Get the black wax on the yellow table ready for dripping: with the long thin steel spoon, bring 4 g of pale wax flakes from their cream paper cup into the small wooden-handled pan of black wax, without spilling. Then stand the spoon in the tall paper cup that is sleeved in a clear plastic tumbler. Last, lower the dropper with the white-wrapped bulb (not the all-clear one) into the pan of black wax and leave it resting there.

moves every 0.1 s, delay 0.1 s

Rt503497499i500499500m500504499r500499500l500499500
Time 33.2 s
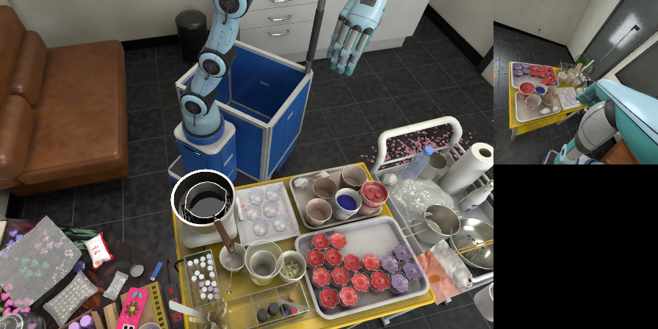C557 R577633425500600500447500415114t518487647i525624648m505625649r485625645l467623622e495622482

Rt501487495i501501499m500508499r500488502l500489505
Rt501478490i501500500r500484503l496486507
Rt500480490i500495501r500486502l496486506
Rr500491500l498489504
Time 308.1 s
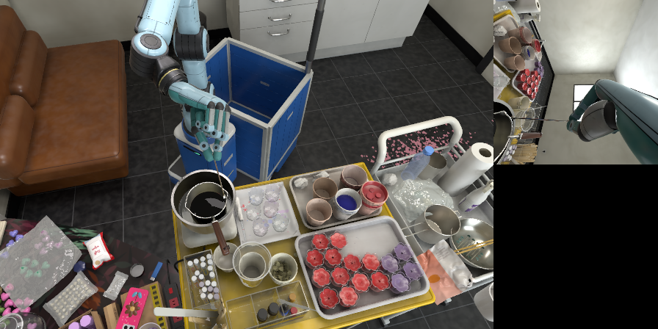C557 R490641350507559419598479494000t519546648i521560649m507554574r488551567l474550561e454615504

R584502477503501521500
R578507467503500518500
R570514453503500516500
R563519443502500514500
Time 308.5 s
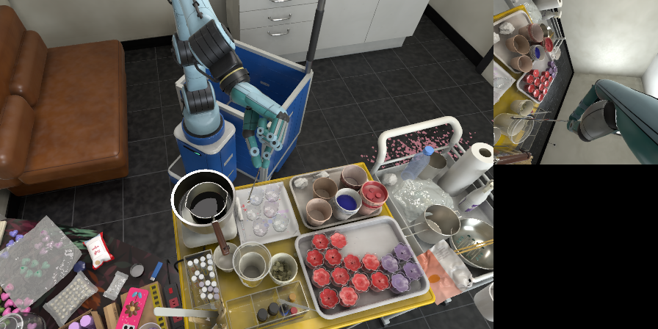C557 R516641343491562422600505492000t519547647i521561649m507554574r488551567l474550561e456614489

R558522436502500512500
R554525435502500511500
R547529440501500509500
R538534448501500507500
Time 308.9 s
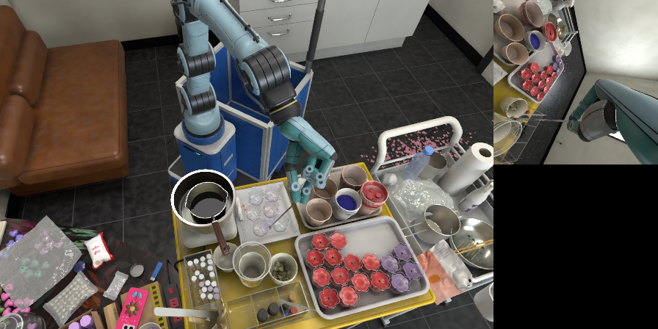C557 R535647324481563425598520493000t519547647i521561649m507554574r488551567l474550561e469619463

R521540461500500501500
R507546474499502497500
R494546484498506493500
R488545489498512491500
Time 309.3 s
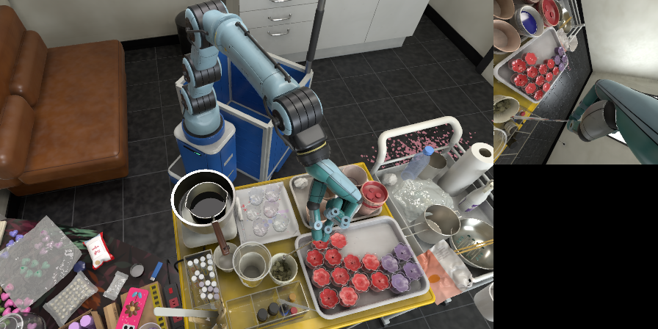C557 R544660310478563426597524492000t519547647i521561649m507554574r488551567l474550561e478626448

R485538490498520491500
R484532490498526492500
R487527490498529493500
R489522490497529494500
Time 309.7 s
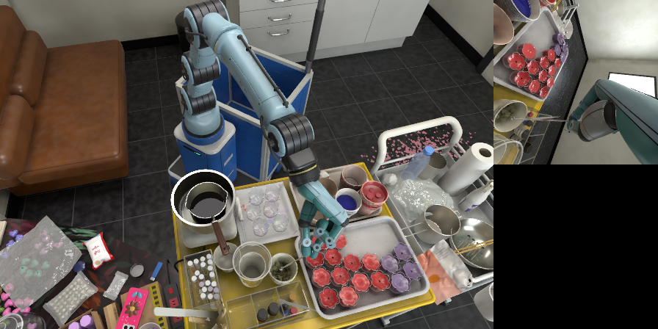C557 R539673306470565430595515473000t519547647i521561649m507554574r488551567l474550561e478626448

R493518491498526496500
R495514491498524499500
R497512492499522501500
R497510493500521502500
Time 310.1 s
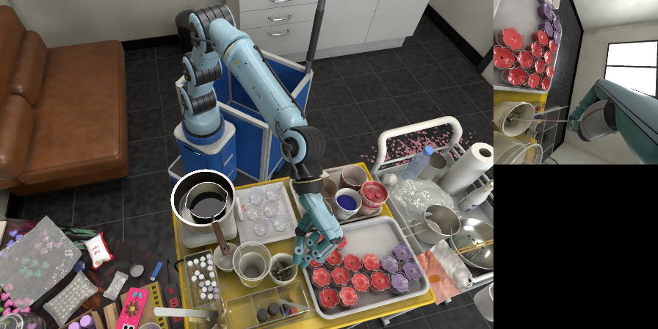C557 R536680303454566440584510446000t519547647i521561649m507554574r488551567l474550561e482628445

R497508493500520502500
R498507493501519502500
R498506493502519503500
R497505493503519503500
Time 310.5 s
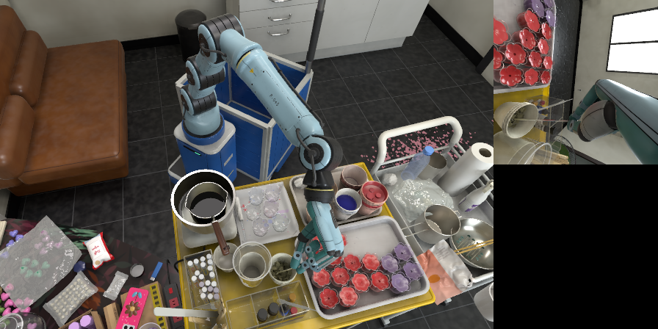C557 R535683301441565453569512429000t519547647i521561649m507554574r488551567l474550561e488633440

R498505492503518503500
R498504491504518503500
R498504491504517504500
R498503491504517504500
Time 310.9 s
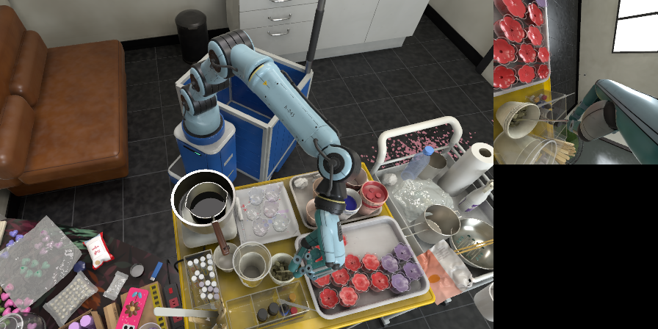C557 R533685299431565468553516417000t519547647i521561649m507554574r488551567l474550561e495640432

R499503492504515504500
R500503493505512503500
R502504494505508503500
R503504494505504503500
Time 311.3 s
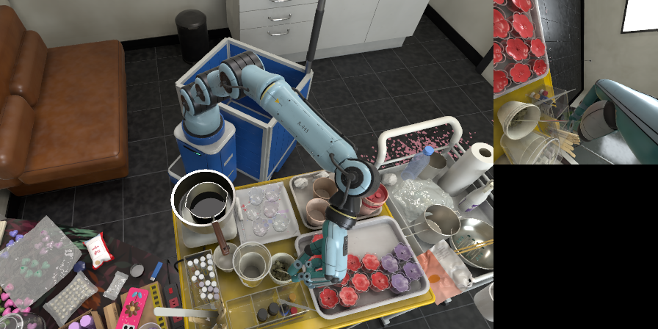C557 R533686297425564484538522410000t519547647i521561649m507554574r488551567l474550561e502650422

R504504494506502503500
R504504495506501503500
R504503495506500503500
R505504495505500503500
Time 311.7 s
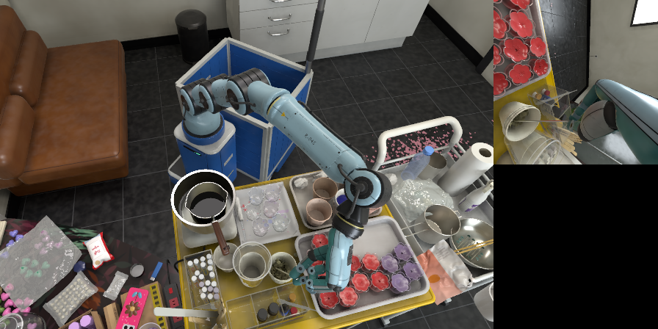C557 R534687295422562491534529410000t519547647i521561649m507554574r488551567l474550561e506658415

R505504495505499503500
R505504497505498502500
R506503498504497502500
R506503499504496502500
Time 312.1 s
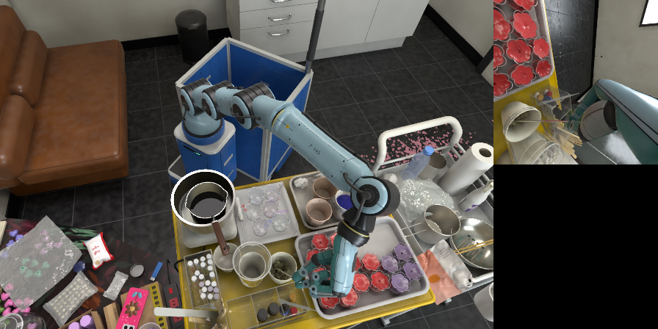C557 R535688294421560493534535412000t519547647i521561649m507554574r488551567l474550561e510667410

R507504500503495502500
R507503500503494502500
R507503501503494502500
R507503500503494502500
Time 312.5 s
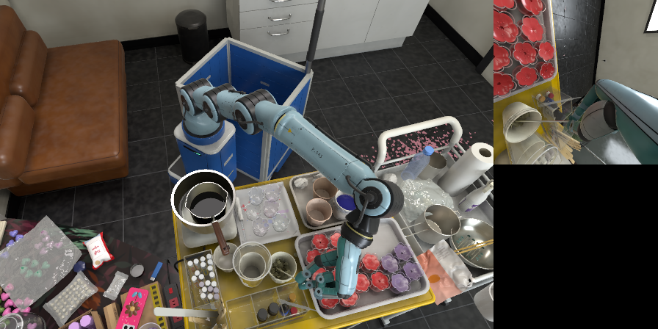C557 R537689294420559491537539416000t519547647i521561649m507554574r488551567l474550561e512670409

R507503501503494502500
R507503501503493502500
R507503501503493502500
R507503500503494502500
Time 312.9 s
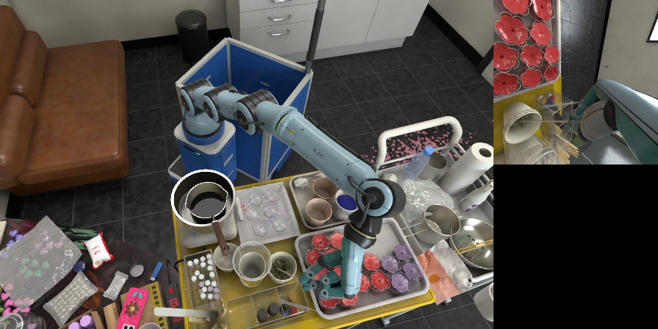C557 R540690293419557487542543420000t519547647i521561649m507554574r488551567l474550561e512670409

R507503500503494502500
R507503500503494502500
R507502501503493502500
R507503501503493502500
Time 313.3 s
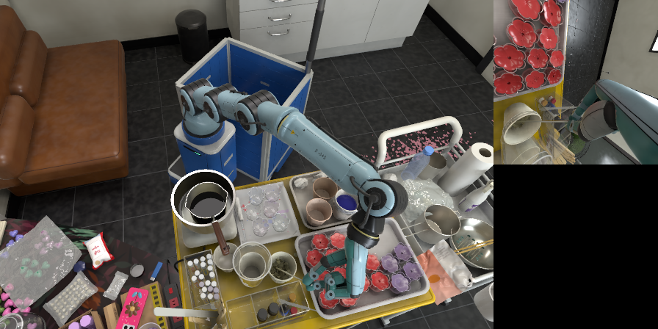C557 R542691293419556484547546425000t519547647i521561649m507554574r488551567l474550561e513671409

R507503501503494502500
R506503500504494502500
R506503500504494502500
R506502501503494502500
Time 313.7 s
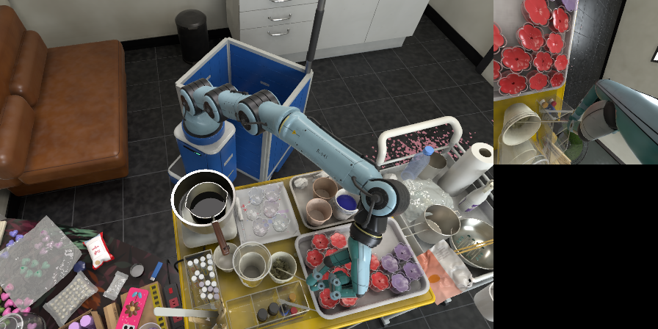C557 R544692293419554480551550430000t519547647i521561649m507554574r488551567l474550561e514671409

R507501502502493501500
R506502503502493501500
R505500504502492501500
R505499506501492501500
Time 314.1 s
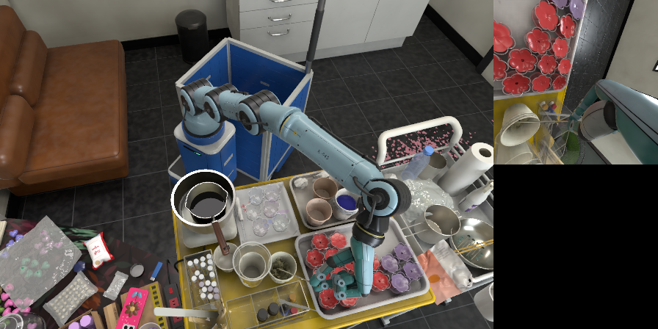C557 R547693293419553475555553436000t519547647i521561649m507554574r488551567l474550561e514671410

R505499507501492501500
R505499507500492500500
R505500507501492500500
R505500507501492500500
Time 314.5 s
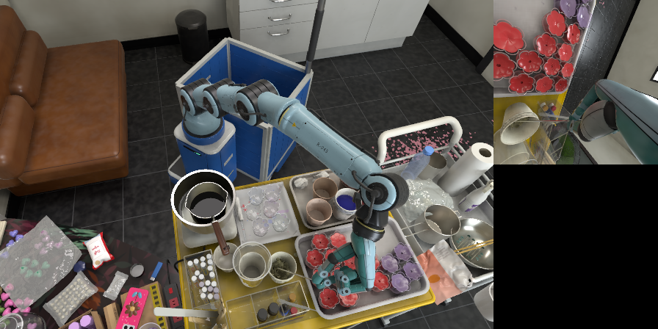C557 R548693295421553469560555441000t519547647i521561649m507554574r488551567l474550561e512664414

R505499507501492500500
R504499508500492500500
R504499507500492501500
R505499507501492501500
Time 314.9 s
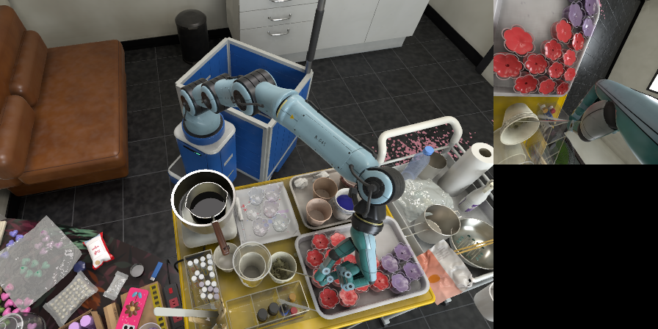C557 R550692297424553462564556447000t519547647i521561649m507554574r488551567l474550561e510658418

R505500507501492501500
R504499507501492500500
R504499507501492500500
R504500506501492501500
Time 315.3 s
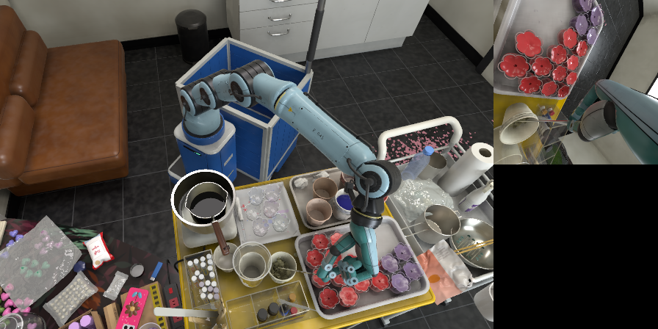C557 R552692299427552456568557454000t519547647i521561649m507554574r488551567l474550561e508654422

R503499505500494501500t504517493i501487495
hold
hold
hold
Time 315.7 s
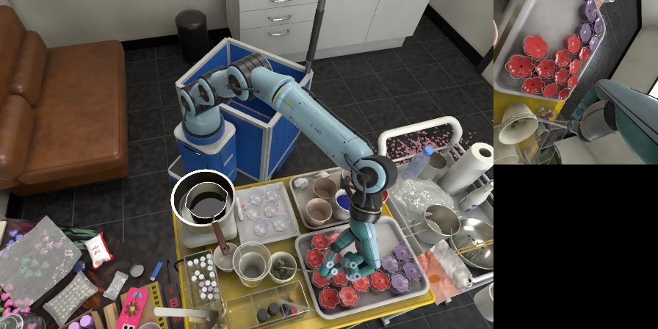C557 R553692300430551451571558459000t519546647i520560649m507554574r488551567l474550561e507651424

R500500500
hold
hold
hold
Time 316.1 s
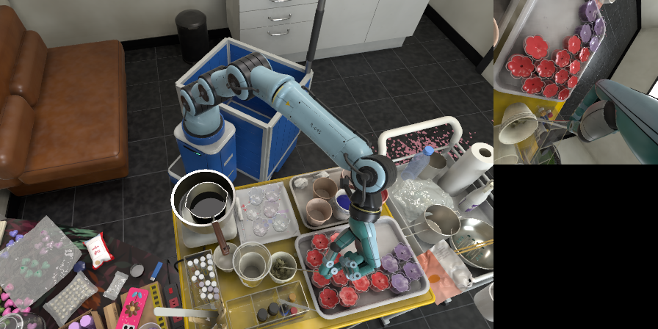C557 R553692300430551451571558459000t519546647i520560649m507554574r488551567l474550561e507651424

hold
R502500503501497501500
R504501505501494502500
R505501507501492503500
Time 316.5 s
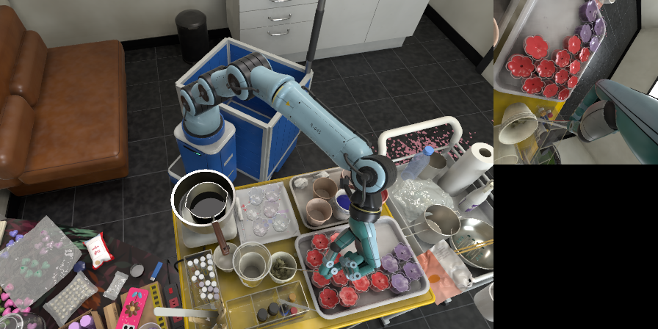C557 R553692300430551450571558460000t519546647i520560649m507554574r488551567l474550561e506651425

R505501508501492504500
R505501508502492504500
R506501508502492504500
R506502508502492504500
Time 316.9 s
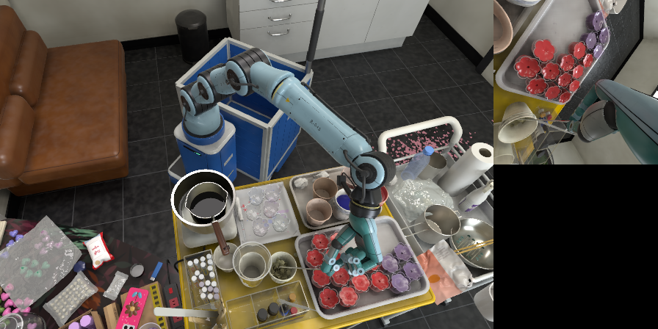C557 R555693302433549445572561467000t519546647i520560649m507554574r488551567l474550561e506648427

R506502508502492504500
R505501508501491504500
R505501508501491503500
R505502508501491504500
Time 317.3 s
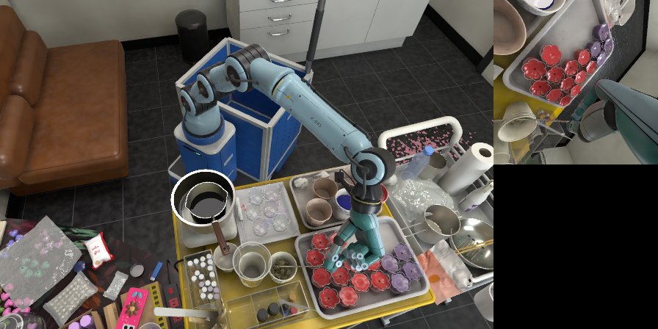C557 R557693305436547440572565475000t519546647i520560649m507554574r488551567l474550561e506647429

R506503508502491505500
R508505509502490508500
R510507511502489511500
R511509513501489514500
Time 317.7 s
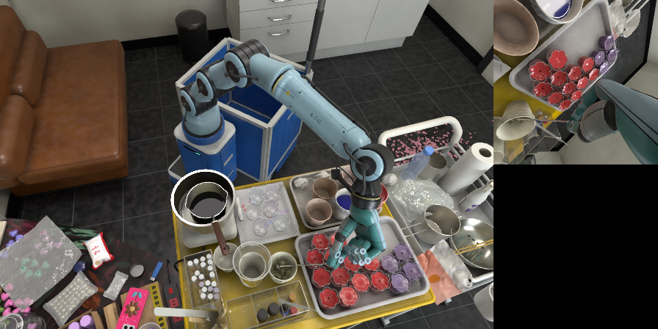C557 R559694307440545434570570483000t519546647i520560649m507554574r488551567l474550561e505645431

R512511514501488515500
R512509515501487516500
R510505516501486515500t502519493i502489496
R508495519500484513500
